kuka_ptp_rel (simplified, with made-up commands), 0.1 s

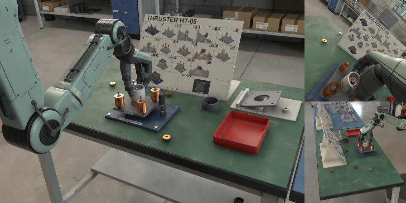R joints -17 0 117 -3 -80 1, 543 151 102, 2 -2 -100, 97 26 1, 47, tips 20 22 149, 31 88 150, 8 88 149, -13 52 67. Torso joints 718. Base. Camera -88 -589 565, 61 64 -47, 71 -71 -5

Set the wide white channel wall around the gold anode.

PTP_REL {A1 -0.01, A2 -0.16, A3 -0.46, A4 -0.01, A5 0.62, A6 0.04}
GRIP(31.8)
